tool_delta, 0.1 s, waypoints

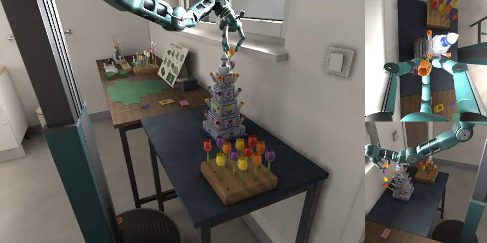R 204 225 1118, -5 87 -50, -99 1 11, 31, tips 0 -24 153, 21 12 152, -20 12 153. Base. Camera 608, -3 46 89, 100 7 0

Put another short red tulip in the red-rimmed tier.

R500500499500500500501t500500500i500500500m499500500 B501500500
